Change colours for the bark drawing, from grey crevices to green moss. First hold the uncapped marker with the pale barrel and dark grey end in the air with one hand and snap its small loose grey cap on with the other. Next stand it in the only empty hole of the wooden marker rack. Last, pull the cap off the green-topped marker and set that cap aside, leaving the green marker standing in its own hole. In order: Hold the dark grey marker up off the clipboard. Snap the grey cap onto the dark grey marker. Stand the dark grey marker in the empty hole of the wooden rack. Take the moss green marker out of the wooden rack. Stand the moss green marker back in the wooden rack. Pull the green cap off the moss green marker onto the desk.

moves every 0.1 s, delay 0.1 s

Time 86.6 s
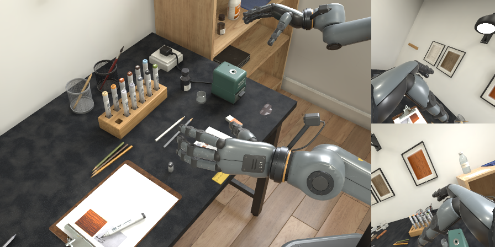C546 R554687531419537455444473579096t517487622i529606624m506607625r482607621e677641495 L511651392448529580585527545096t517513622i529394624m506393625r482393621e639663338

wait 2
Lr501511502
Lr504542495
Lr505563468
Lr504552450
Lr501525456
hold
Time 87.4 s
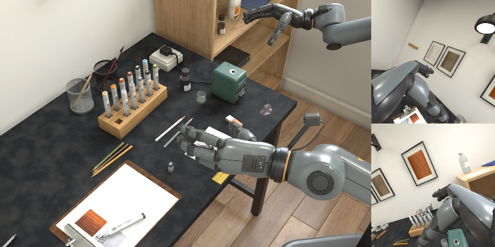C546 R554687531419537455444473579096t517487622i529606624m506607625r482607621e677641495 L511651392448529580585527545096t517513622i529394624m506393625r487456593e639663338

Lr500501493
Lr500500495
Lr500499496
Rr501490501
Rr504458495
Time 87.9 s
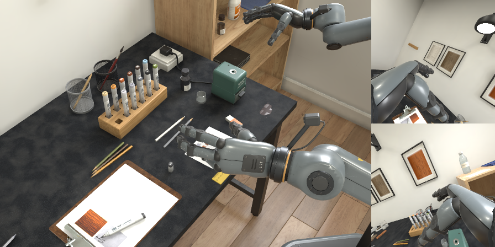C546 R554687531419537455444474579096t517487622i529606624m506607625r482607621e677641495 L511651392448529580585527545096t517513622i529394624m506393625r487460567e639663338

Rr505437468
Rr504448448
Rr501476454
Rr500496476
Rr500500492
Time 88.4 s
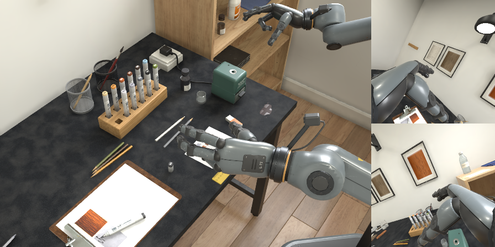C546 R554687531419537455444474579096t517487622i529606624m506607625r487540572e677641495 L511651392448529580585527545096t517513622i529394624m506393625r487460567e639663338

Lt500499500
R499499498t500506502i499494501m500494500 L499498500499501500500t500494502i499506501m500506500
R497498496t500511502i499489501m500488500 L497496501497502500500t500489502i499511501m500512500
R493497493500500499500t500512502i499489501m500488500 L493492502495503501500t500486502i499511501m500512500
R490496489500499498500t500512500i499488500m500488500 L489488502492506501500t500489500i499512500m500512500
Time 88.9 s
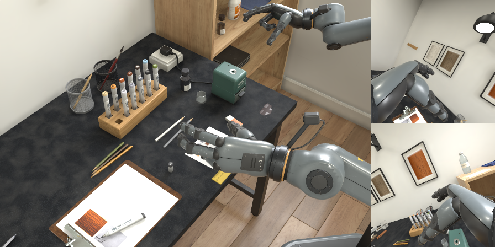C546 R553686530419537455444474579086t517495624i528597625m506599625r487540567e677641495 L510650393449532580586528543086t517505624i528403625m506402625r487460567e635662334

R488494486499499498500t500510500i499488500m500488500 L485484504489508501500t500491499i499512500m500512500
R486493484499499498500t500509500i499489500m500488500 L482480504486509502500t500491499i499511500m500512500
R483492481500499497500t500511500i499489500m500488500 L481480504485510502500t500488500i499511500m500512500
R480490477500499496500t500510500i499490500m500489500 L481481505485510502500t500494500i500502500m500502500
R478489475499499496500t500509500i500495500m500495500 L482483505485510502500t501481498i499508499m500507498r500500498
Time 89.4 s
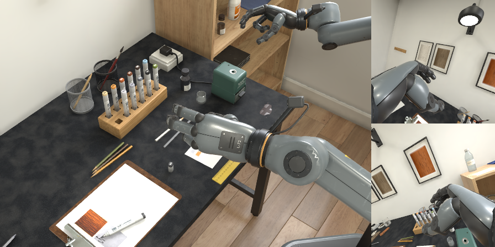C546 R546683521422541453441477578053t517511624i527580625m506580625r487540567e675643494 L502641395461549578590539521052t517488624i527420625m506419625r487460567e613645314

R478489476499499497500t500499500 L482485505485510502500t500498500i500503500m500503500r500500499
R478490476499498497500t500510499i499493499m500494499r500500498 L482488505485511502500t500498500m500503500
R478490476499498496500t500501500i500499500m500498500r500500499 L482490506485511502500t499505501r500500501
R478490476499499496500t500507499i500496499m500496499 L481492506485510502500
R477490477499499496500t500499500i500503500m500502500r500500501 L481494506485510502500t500501500
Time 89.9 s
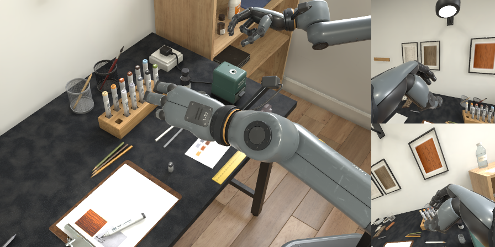C546 R534677508426545450438483577037t517519624i526573625m506573624r487540566e670648495 L492635398473568568589544491043t517483624i526423625m506423624r487460566e593617306

R476490477499499496500i500502500 L482496506485510502500
R476489478500498497500 L482498506485510502500e470441512
R476489478500498497500 L482501506485510502500
R476490478499499496500e476512508 L482502507485510502500
R477490478499499496500 L483505509485510502500
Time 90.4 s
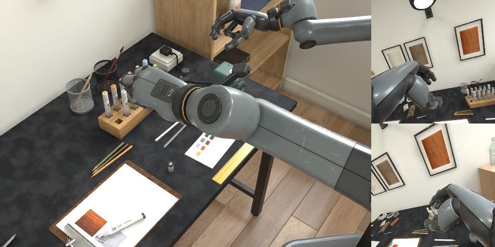C546 R521672495430550448435488575039t517519624i526575624m506575624r487540567e659654497 L482636401482584552583541462044t517484623i526423625m506423624r487460567e578585314

R479491478499499497500 L483507508486509502500
R480491478499499497500 L482507505486509502500e479442560
R480490476499499496500 L481508502484509503500e482463560
R480489474500498496500 L482513503484509503500
R480490474500498496500 L482517505485509502500
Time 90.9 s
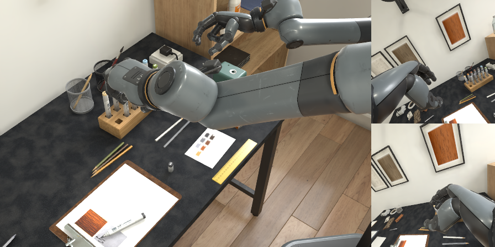C546 R510666482435553446433494574039t517519624i526575624m506575624r487540567e644661498 L473641404486594530572531438044t517484623i526423625m506423624r487460567e566561343

R481490474499499497500 L482519506485510502500e485512541
R484491477499499497500 L482521508485510502500e486523532
R487492481499499497500 L484522507485509502500e487529525
R490494485500499498500 L486520507487509502500e491532519
R492495488500499498500 L489516505490507502500e493531511
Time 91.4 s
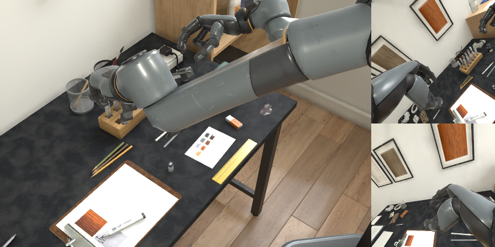C546 R501662471439556444432498573039t517519624i526575624m506575624r487540567e633664496 L464651407486599508559515421044t517484623i526423625m506423624r487460567e560570359

R494496491 L493511503494504501500e496523507
R497497493 L496505501497502501500e498513503
L500502500
hold
L501499500500500500500
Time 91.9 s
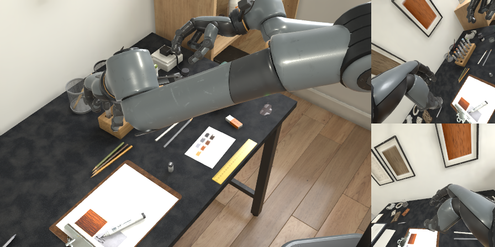C546 R499660466441557444431500572039t517519624i526575624m506575624r487540567e628664495 L461656408484599498553507415044t517484623i526423625m506423624r487460567e558580362

hold
hold
hold
hold
R500501500 L500502499
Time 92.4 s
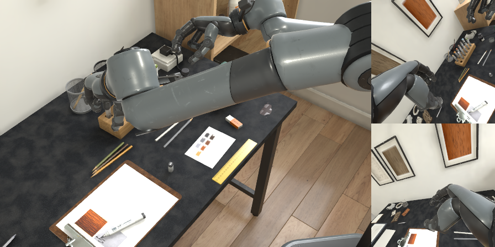C546 R499660466441557444431500572039t517519624i526575624m506575624r487540567e628664495 L461656408485599498553507415044t517484623i526423625m506423624r487460567e558580362

R500504500e499505503 L500505500e500506500
R500508500e499509503 L500508500e500509500
R500512500e499513501 L500512500e500511500
R500515500e499516500 L500515500e500514500
R500518500e499519500 L500519500e500519500
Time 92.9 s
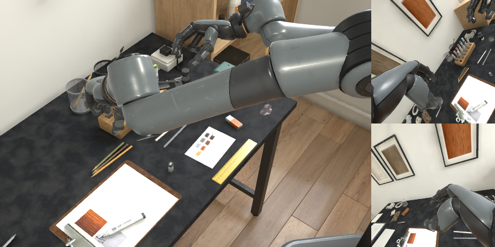C546 R499664467440557444431499572039t517519624i526575624m506575624r487540567e628668495 L461660408484599498553507415044t517484623i526423625m506423624r487460567e558584363

R500521500e500520500 L500520500e500521500
R500524500e501521499 L500524500e500523500
R500526500e502521498 L500526500e500525500
R500523500e501521499 L500523500e500523500
R500521500e500521500 L500521500e500521500
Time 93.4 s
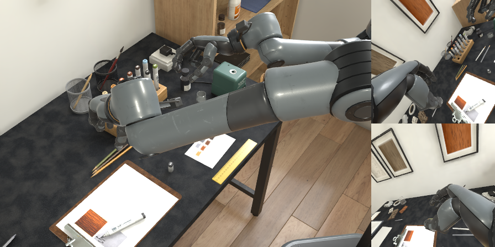C546 R499676467440557444431500572039t517519624i526575624m506575624r487540567e628679495 L461672408485599498553507415044t517484623i526423625m506423624r487460567e558596363

R501520500e500521500 L500520500e500520500
R501520500e500521500 L501520500e500520500
R500521500e499521500 L500520500e500520499
R500521500e500521500 L500521500e500521499
R500520500e499520500 L500520500e500520500
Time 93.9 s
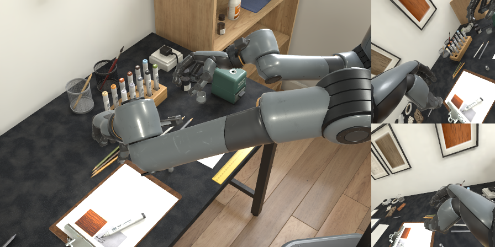C546 R499689467440557444431500572039t517519624i526575624m506575624r487540567e628693495 L461685408484599498553507415044t517484623i526423625m506423624r487460567e558609363

R500521500e500520500 L500521500e500520500
R500520500e500520500 L500520500e500520500
R500519500e500520500 L500520500e500520500
R500519500e499520500 L500518500e500519499
R500519500e499520501 L500519500e500519499
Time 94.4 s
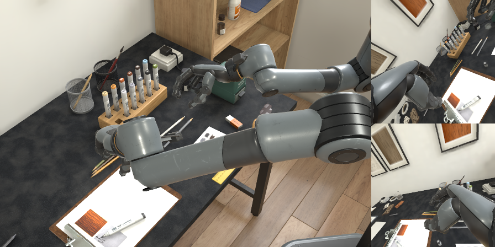C546 R499700467440557444431499572039t517519624i526575624m506575624r487540567e628703495 L461696408484599498553507415044t517484623i526423625m506423624r487460567e558621363

R501519500e500520501 L500519500e500519500
R501521500e500520500 L500521500e500520500
R500521500e500521499 L501521500e500520500
R500520499e499521500 L500520500e500520499
R500520500e499521500 L500520500e500521500
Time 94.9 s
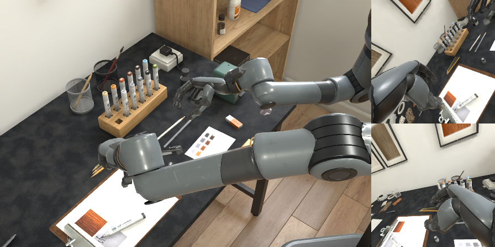C546 R499711467440557444431500572039t517519624i526575624m506575624r487540567e628715495 L461707408485599498553507415044t517484623i526423625m506423624r487460567e558632363

R500522500e500521500 L500522500e500522500
R500521500e500521500 L500521500e500520500
R500520500e500521500 L500520500e500520500
R500520500e500521500 L500520500e500520499
R500521500e500521500 L500521500e500521499
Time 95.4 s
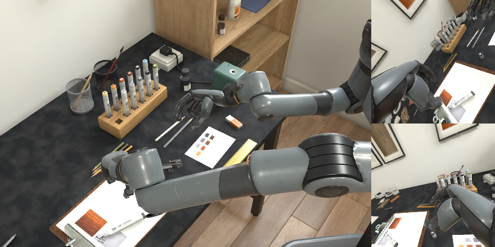C546 R499723467440557444431499572039t517519624i526575624m506575624r487540567e628726495 L461719408484599498553507415044t517484623i526423625m506423624r487460567e558643363

R500520500e500521500 L500520499e500520500
R500519500e500521500 L500519500e500519500
R501520500e500520500 L500520500e500520500
R501521500e500520500 L500521500e500520500
R500521500e500520500 L501521500e500521499
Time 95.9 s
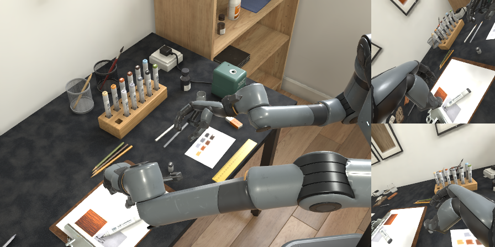C546 R499734467441557444431500572039t517519624i526575624m506575624r487540567e629737495 L461730408484599498553507415044t517484623i526423625m506423624r487460567e558654363

R500520500e499520500 L500520500e500520499
R500520500e499520500 L500520500e500520500
R500519500e499520500 L500519500e500519500
R500517500e499520501 L500517500e500518500
R500514500e498520502 L500514500e501516500
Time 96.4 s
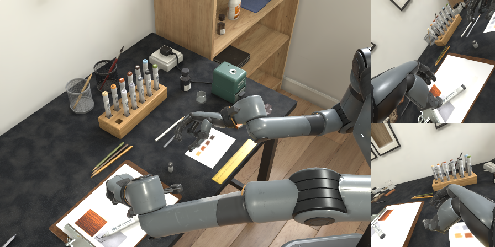C546 R499745467441557444431500572039t517519624i526575624m506575624r487540567e628748495 L461741408484599498553507415044t517484623i526423625m506423624r487460567e558665363

R500511500e498516501 L500511500e501512500
R500507500e499509500 L500507500e500507500
Re500503500 L501503500e500503499
hold
hold
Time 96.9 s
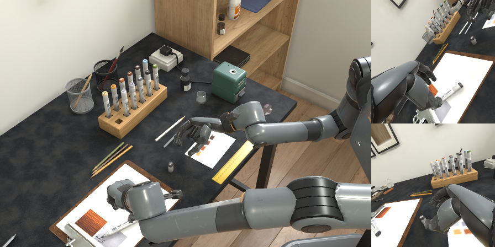C546 R499749467440557444431499572039t517519624i526575624m506575624r487540567e628753495 L461745408484599498553507415044t517484623i526423625m506423624r487460567e558669362

L500501500
hold
Rt500502500i500499500 Lt500499500i500502500m500501500
R499503498t500504500i500496500m500496500 L500504500t500495500i499506500m500505500
R497507497 L501508501
R491513494i500499500m500499500 L501517503500501500500t500495500m500504500e499515499
R486519490t501513497i500495499m500496499r500500498 L502525505500502500500t500495499i500503499e498525498
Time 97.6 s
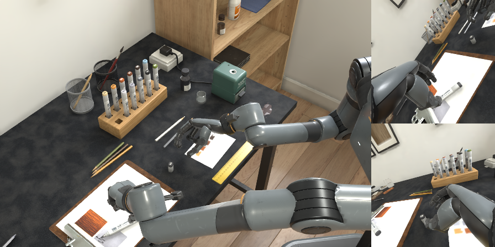C546 R497751466440557444431500572033t517522624i526572624m506572624r487540567e627754494 L461747408484599498553507415035t517480624i526429625m506427624r487460567e558672362

R485521489500500499500t500501500i500501500m500501500r500501500 L502527505t500501500i500500499e498529498
R487519489t500508498i500496499m500496499r500500499 L501522503500501500500t500496500i500502500m500502500e500525499
R490514491t499494501i500501501m500500501r500500501 L502517502t501487497i500506499m500506498r500500498e500519500
R492508493 L501512502t500501500i500499500m500500501r500500499e501515501
R493505494 L500510501t500504501m500499501r500500501e501512502
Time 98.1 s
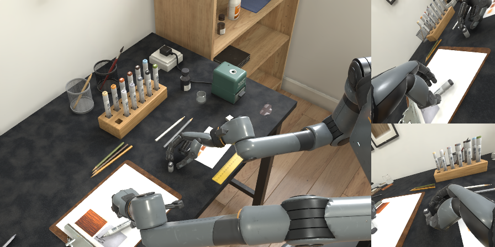C546 R490760460441558443431500572026t517527623i526570624m506570624r487540566e621755489 L462759410485599499551507414022t517471622i525433624m506431623r487460566e558684362

R494504495 L500509500e501512501
R496503496 L500506500i500498501r500500501
hold
hold
Rm500501501
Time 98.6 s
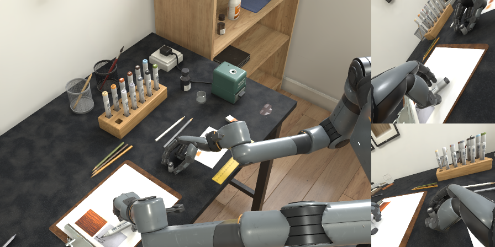C546 R488761458441558444431500572030t516523623i526571625m506570624r487540567e620755487 L462762411485599499551507414032t517478624i526429625m506429625r487460567e558687362

hold
Rm500502501
Lt500495500i500505500m500504500
R500501500 L499502500t500493500i499506500m500506500
Rt500504500i500495499m500497500 L499503500i499506500
R499501500t500505500i499494499m500496500 L500503500t500495500i499506500m500506500
Ri499494500m500495500 Lt500495500i499506500m500506500
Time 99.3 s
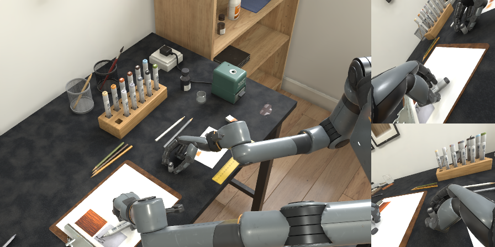C546 R488761458441558444431500572027t516525623i525568625m506569624r487540567e620755487 L462763410484599499551507414020t517472624i525435625m506435625r487460567e558688363

Rt500504500m500495500 Lt500495500i499507500m500506500
R500501499t500503500i500496500m500495500 Lt500494500i499507500m500506500
Rt500503500i500495500m500495500 Lt500499499i500502499m500503499
Rt500504500i500495500m500495500 Lt501487496i499507497m500505497r500500499
Rt500504500i500495500m500495500 L500502499t503471488i499514494m500512493r500500497
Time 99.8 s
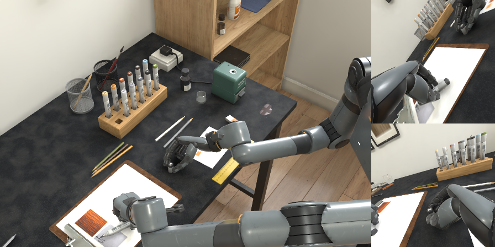C546 R488761458441558444431500572014t517531623i525560625m506562625r487540567e620755487 L462763411485599498551507414012t516470624i525441625m506441625r487460567e558688363

Rt500504500i499495500m500495500 Lt506459479i498520491m500517490
R500501500t501503499i500498499m500499499 Lt506460480i498521491m500518491r500500497
Rt502519493i499491496m500492496r500500498 Lr500500497
Rt504533485i499485493m500486492r500500497 Lr500500497
Rt504532485i499484493 Li498522490m500518490r500500497
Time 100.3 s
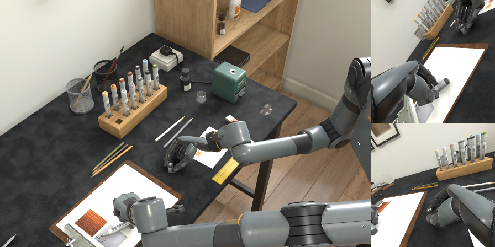C546 R488761458441558444431500572008t517534623i525558624m506559624r487540565e620755487 L462763410484599499551507414008t515466623i525441625m506441624r487460562e558688363

Rt503526489i499486494m500489494r500500497 Lt507462481r500500497
Rt504528487i499484493m500488494r500500497
Rt503525489i499486494m500489495 Lr500499497
Rr500500497
hold
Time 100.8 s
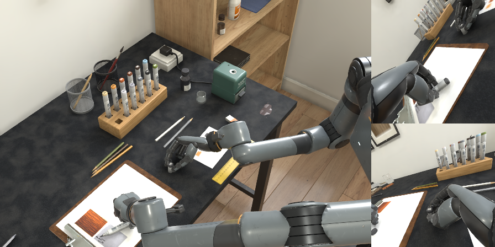C546 R488761458441558444431500572008t517534623i525558624m506559623r487540560e620755487 L462763410484599499551507414008t515466623i525441625m506442624r487459557e558688363

Lt508462480r500499499
Rr500501498 Lt505474489i499515494m500512494
Lt501494498i500504499m500503499
Lt500501500i500499500m500499500r500501501
Rr500501498 Lt500501500i500498500m500499500
Lt500501500i500498500m500498500
Lt500501500i500498500m500498500
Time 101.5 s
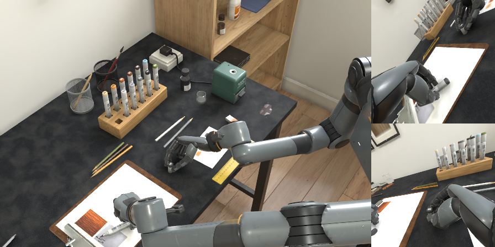C546 R488761458441558444431500572008t517534623i525558624m506559623r487542557e620755487 L462763410484599499551507414013t516469623i525439625m506440624r487459558e558688363

L500501500t500504500i501495500m500495500r500500502
Lt501504500m500494500r500501505
Lt501505500i500497499r500501506
Lt502504500m500499500r500501506
Lm500501500r500500504
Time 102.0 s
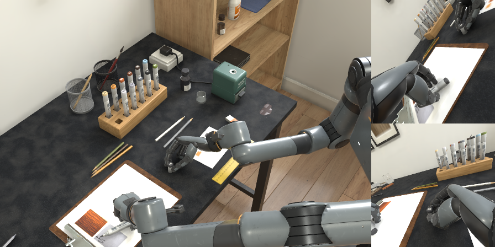C546 R488761458441558444431500572008t517534623i525558624m506559623r486542556e620755487 L462763410485599499551507414022t516472623i525434625m506433624r487460563e558688363

L499502500501501499500t501502501
L499503500501501498500e503516506
L500504500501500498500i500501500r500500501e503517505
L500505500501500498500t500500501
hold
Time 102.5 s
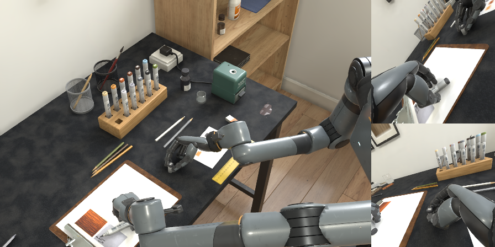C546 R488761458441558444431500572008t516534623i525558624m506559623r486542556e620755487 L462763410486599500550507414023t517474624i525434624m506434624r487460566e559693364

Lt500497500i500502500m500504500
Lt500494500i500503500m500505500
Li500503500m500505500
Lt500494499i500504500m500505500
Lt500493499m500505500
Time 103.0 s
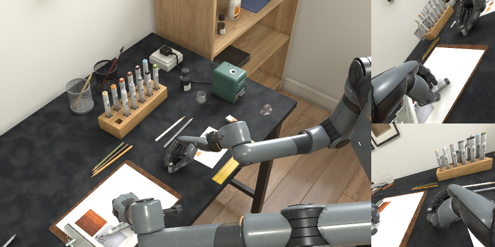C546 R488761458441558444431500572007t516534623i525558624m506559623r486542556e620755487 L462763410488599500551506414016t517471624i525438624m506439625r487460567e559695366

Lt500498499i500504500m500501500
Lt500496499i500499500m500502499
Lt502481494i499507498m500509496r500500498
Lt504467486i499514494m500516492r500500497
Lt506460480i498519492m500519489
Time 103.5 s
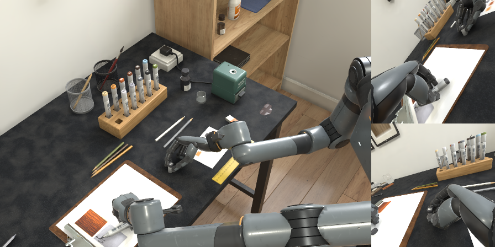C546 R488761458441558444431500572007t516534623i525558624m506559623r486542556e620755487 L462763410488599500551506414011t516468623i525440624m506441625r487460566e559695366

Lt506462481m500519489r500500497
Lm500520489r500500497
hold
Ri499485494m500490496r500501500 Lr500500497
hold
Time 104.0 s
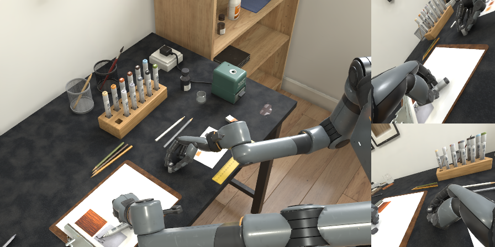C546 R488761458441558444431500572007t516534623i525558624m506559623r486543556e620755487 L462763410487599500551507414009t516466623i525440624m506441624r487460560e559695366

hold
R499496500 L500499500r500499498
R499490500 L501491500
R498483499499499499500 L502479499499501502500e496469480
R499477497 L506468499498504504500r500499499
R497471493498498497500 L512466498497508507500
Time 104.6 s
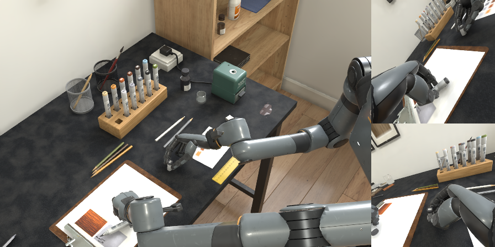C546 R488755458442558443430501572007t516535623i525558624m506559624r486543556e617755488 L462757410486599499549507413009t516466623i525440624m506441625r487459558e558683358

R494469490496497494500 L517471497495511509500
R491467486494496491500t505527489i499484494m500489495 L518476497494513510500r500499499
R490467482493495490500e460492501 L519479497494514511500
R489467480493494489500t505530486i499482492m500487494 L519481496494513511500
R489467480493493489500t505533484i498480491m500485493 L520482496494513511500
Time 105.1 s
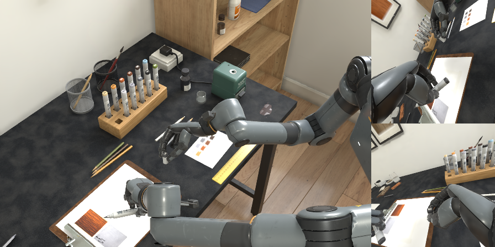C546 R484738450454559433427518566007t517535623i525559625m506559624r486543556e598751489 L471743408466594495528505404009t516466623i525440624m506441625r486457557e562665343

R489468479493493489500t506535482i498479490m500484492 L520484496494514511500
R488470479492494488500t505532484i498480491m500486493 L519486496494514511500
R488471479492494488500t505529486i499482492m500488494 L519489496494513511500
R488472479493494489500t504526489i499484493m500489495 L518490496494513511500
R489473479493494489500 L518491496494513511500
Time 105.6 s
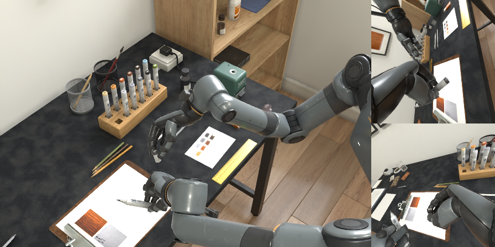C546 R479722438476556421426543552007t516535623i525558624m506558624r486543556e576741481 L480734406445583496503497400009t516466623i525440624m506441625r486457557e568658332

R489475479492494489500 L519493495494513511500
R489477479492494489500t505530486i499482492m500488494 L519495495494513511500
R489479479493494489500t506534483i498480491m500486493 L518497495493513510500
R490483479494494490500t506535482i498479490m500485492e478474495 L516498496494512510500
R490488481494495492500e483477502 L514499497495510509500t507464482i498519492
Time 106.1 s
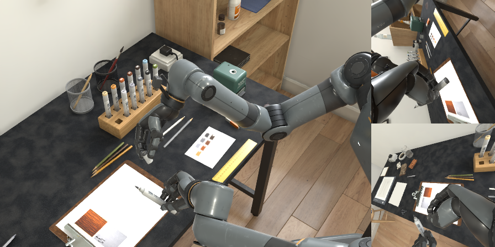C546 R474709426497547412432564536007t516535623i525558624m506558624r486543556e561727474 L490730404428569503480483403009t516466623i525440624m506441625r486457557e575657322

R492495483495497494500e489485499 L511500497497507506500
R494502484497498496500 L506500498498505503500
R496506487t505532484i498480491m500486493 L502500499
R498506491t504526489i499484493m500490495
R500504496t504524490m500490496
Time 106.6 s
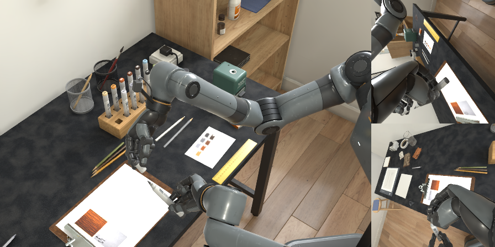C546 R471708417505542409437572529007t516535623i525558624m506558624r486543556e558723472 L493730403423563507472477407009t517466623i525440624m506441624r486457557e577658319

R500502499 L501500501
hold
hold
R501501498501499499500
R503502495502498499500
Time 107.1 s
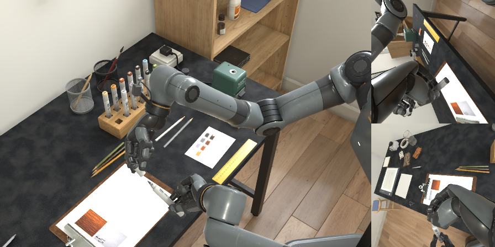C546 R471709416505542409437571529007t516534623i525558624m506558624r486543556e558723472 L494730403423564507472477407009t517466623i525440624m506441624r486457557e577658319

R504504492502497499500
R505506492503496499500
R506507494e501501502
R507507495e503505506
R507507497e504506508
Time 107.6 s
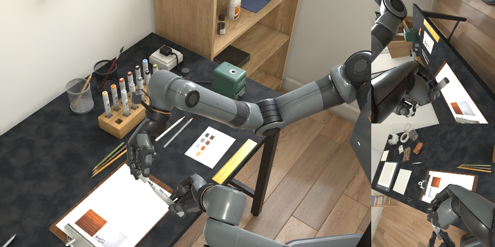C546 R473711413510545411436571529007t516534623i525558624m506558624r486543556e558722472 L494730403423564507472477407009t517466623i525440624m506441624r486457557e577658319

R507506497e503505507 L500499500
R506505498
R505504498
R504504498
R503503499
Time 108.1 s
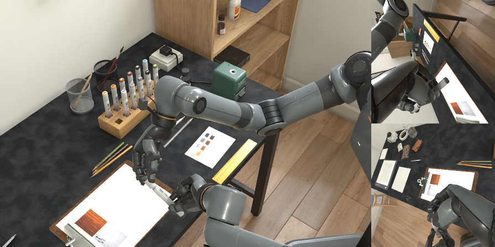C546 R476715411510545411436571529007t516534623i525558624m506558624r486543556e561726474 L494730403423564507472477407009t517466623i525440624m506442624r486457557e577658319

hold
Rt505528487i499483492m500488494 L500499500500500501500
Rt505532485i498481491m500487493
Rt506535482i498479490m500485492 Li498520491
R501501499
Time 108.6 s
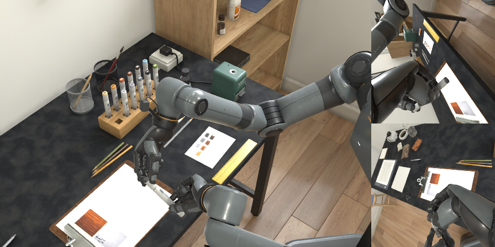C546 R477715411510545411436571529007t517535623i525558624m506558624r486543556e561726474 L494730403423563507472477407009t517466623i525440624m506442624r486457557e577658319

R502503499
R504505498
R507507497
R509508495500499499500
R509509495
